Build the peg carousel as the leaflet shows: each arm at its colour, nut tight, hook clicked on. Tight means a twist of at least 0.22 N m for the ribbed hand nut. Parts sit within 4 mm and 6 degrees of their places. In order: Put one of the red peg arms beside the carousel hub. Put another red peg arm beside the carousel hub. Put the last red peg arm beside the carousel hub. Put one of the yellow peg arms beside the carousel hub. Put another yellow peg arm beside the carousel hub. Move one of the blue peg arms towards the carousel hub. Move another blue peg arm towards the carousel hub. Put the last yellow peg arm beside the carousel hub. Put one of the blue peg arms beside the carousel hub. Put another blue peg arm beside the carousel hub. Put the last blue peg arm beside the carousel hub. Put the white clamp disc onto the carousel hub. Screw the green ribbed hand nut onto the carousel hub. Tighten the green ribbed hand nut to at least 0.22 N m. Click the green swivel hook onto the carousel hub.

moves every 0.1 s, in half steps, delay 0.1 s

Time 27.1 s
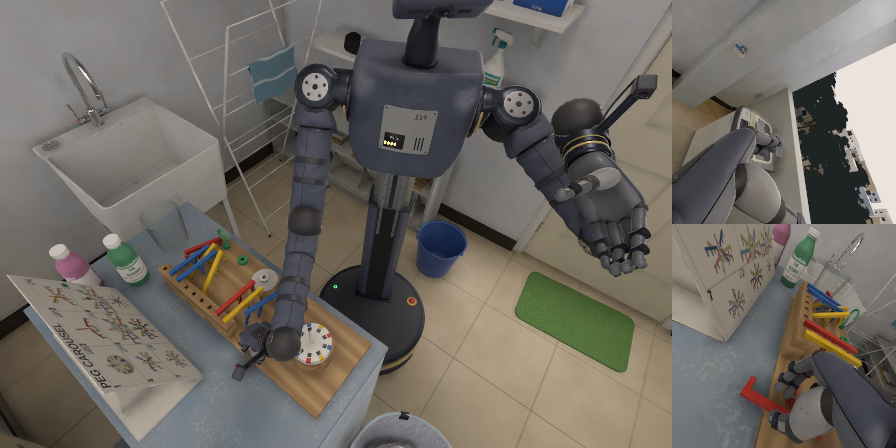C549 R454739342491599491432500573021t515529624i524565626m507565626r490540566l478539559e486679406 L587586327432496427432467565096t515512623i521394624m504394625r487393622l472396602e646646372

R500522500
R500518500
hold
R500504500e492498500
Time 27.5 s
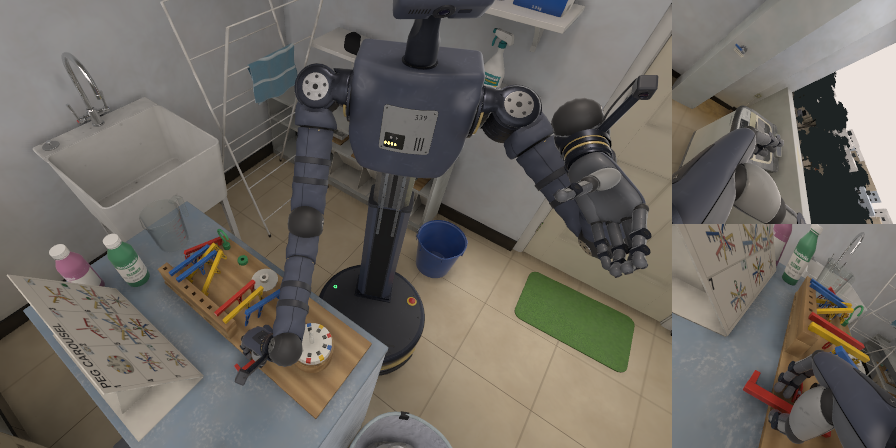C549 R454743342491599491432500573021t515529624i524565626m507565626r490540566l478539559e486678405 L587586327432496427432467565096t515512623i521394624m504394625r487393622l472396602e646646372

hold
hold
Rt500505500i500495500m500495500
Ri500494500
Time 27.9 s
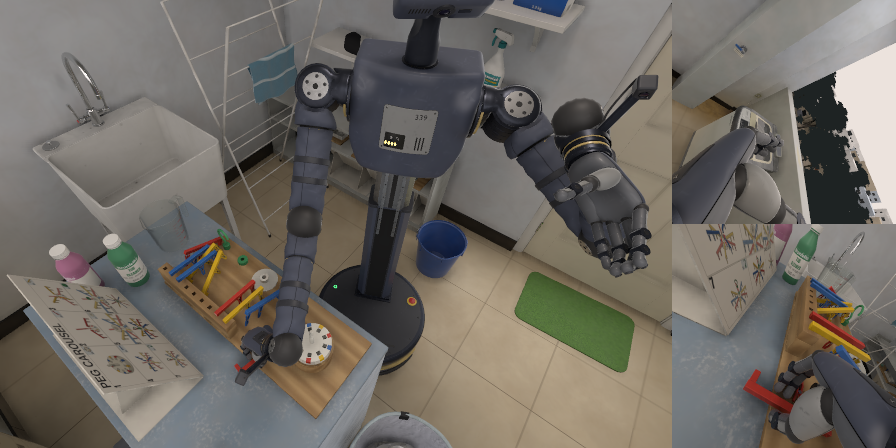C549 R454744342491599491431500573021t515529624i524565626m507565625r490540566l478539559e485678405 L587586327432496427432467565096t515512623i521394624m504394625r487393622l472396602e646646372

Rt500505500i500494500m500494500
Rt500505500i500494500m500494500
R500500500t499505500i500494500m500495500
Rt500504499i499497499m499498499
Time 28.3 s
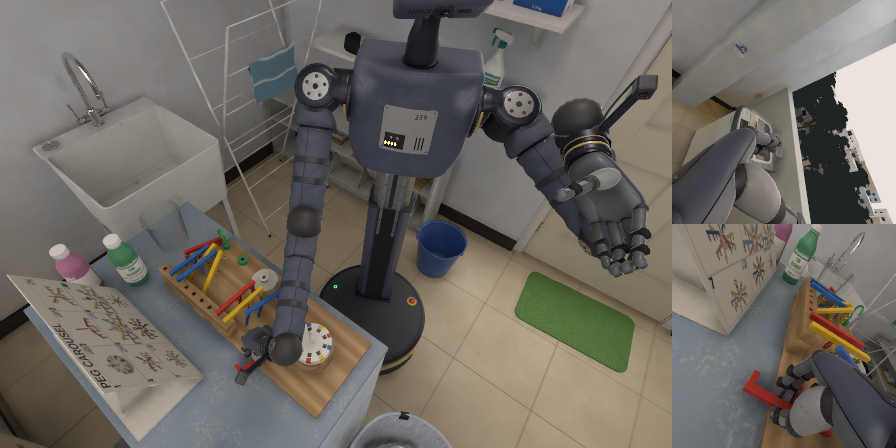C549 R454743342491599491432500573010t515533625i525558626m507558626r490540566l478539559e485678405 L587586327432496427432467565096t515512623i521394624m504394625r487393622l472396602e646646372

Rt501513495i498495497m499495497r500501498l501500498
Rt503522491i497492496m499491495r500500497
Rt503523491i498489496m499490495r500500497l501501497
Rm499489495r500500497
